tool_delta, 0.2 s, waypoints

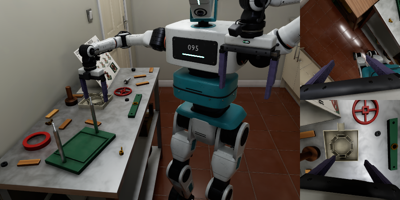R -331 578 1172, 0 100 0, 91 0 -42, 117. L 266 337 682, 0 100 0, -78 0 63, 128. Base. Camera 641, -3 46 89, 100 7 0

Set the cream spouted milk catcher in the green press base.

R506494500500500534500 L500500500 B500500500
